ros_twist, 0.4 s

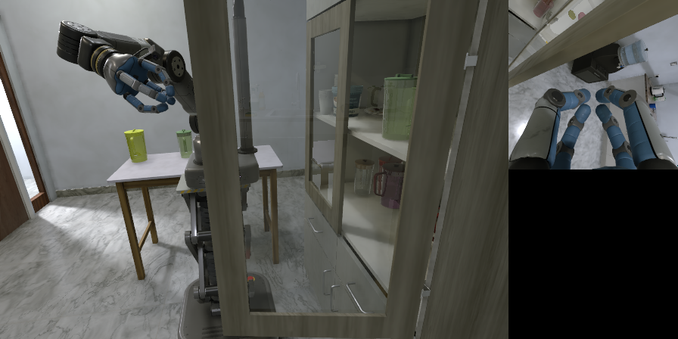R 539 -42 618, 44 76 -48, 90 -35 26, 14, tips 0 -14 123, 13 0 123, 0 13 123, -13 0 123. Camera 1089 66 661, -94 9 -34, 11 99 -5

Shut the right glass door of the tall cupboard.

twist: {linear: {x: 0.093, y: 0.085, z: -0.071}, angular: {x: 0.04, y: -0.42, z: 0.29}}
gripper: {position: 0.013}
thumb: {thumb_x: 0.000, thumb_y: 0.000, thumb_z: 0.000}
index: {index_x: 0.000, index_y: 0.000, index_z: 0.000}
middle: {middle_x: 0.000, middle_y: 0.000, middle_z: 0.000}
ring: {ring_x: 0.000, ring_y: 0.000, ring_z: 0.000}
